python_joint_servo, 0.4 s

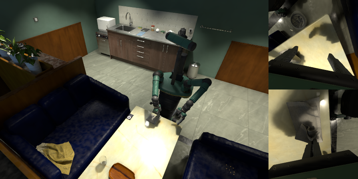R joints -10 52 14 68 6 56 -76, 586 47 794, -1 29 -96, -100 -2 0, 5. L joints 62 48 64 105 -35 39 -33, 555 238 827, 30 -30 -91, 71 71 0, 110. Torso joints 500. Base. Camera 1658 349 2131, -65 -39 -65, -52 85 0
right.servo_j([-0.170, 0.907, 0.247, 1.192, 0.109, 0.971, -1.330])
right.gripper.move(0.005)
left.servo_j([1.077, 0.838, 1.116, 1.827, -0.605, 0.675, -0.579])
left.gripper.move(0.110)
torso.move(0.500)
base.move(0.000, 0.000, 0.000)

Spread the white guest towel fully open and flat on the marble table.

right.servo_j([-0.365, 1.043, 0.148, 1.019, 0.002, 1.016, -1.154])
right.gripper.move(0.004)
left.servo_j([1.076, 0.837, 1.117, 1.827, -0.605, 0.674, -0.579])
